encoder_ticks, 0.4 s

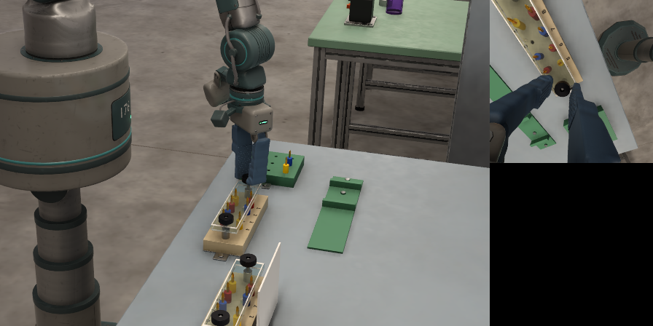R joints 29 44 114 0 21 -66, 459 -237 71, 1 0 -100, -61 79 -1, 33. Torso joints 313. Camera 601 -1638 752, -9 90 -43, 99 11 3
2377,2548,3349,2046,2288,1295,33,313

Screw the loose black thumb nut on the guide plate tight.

2393,2548,3346,2043,2292,696,33,313
